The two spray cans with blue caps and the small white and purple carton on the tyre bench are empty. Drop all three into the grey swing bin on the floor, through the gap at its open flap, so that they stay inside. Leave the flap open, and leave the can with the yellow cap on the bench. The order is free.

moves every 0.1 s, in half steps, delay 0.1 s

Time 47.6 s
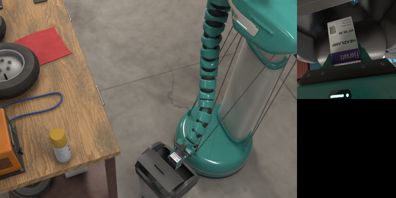C555 R555991486443564448567500426059e598912560

hold
hold
hold
hold
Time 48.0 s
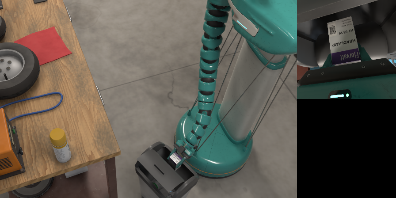C555 R555991485444564448567500426059e598912559

R502500500500500502540
R502500500500500502540
R502498502500500500540
R500500502500500500540
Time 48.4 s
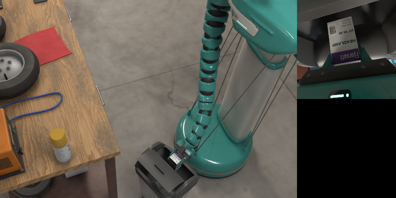C555 R555991485443564448567500426077e598912559

R500500502500500500522
hold
R500496500
R502476498
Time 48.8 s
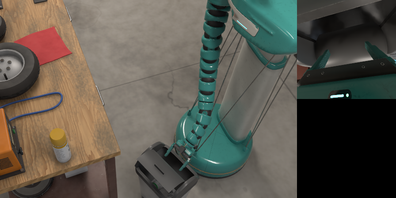C555 R555991486443564448567500426110e598912559

R502454498
R498430498
R498416500
R498402498
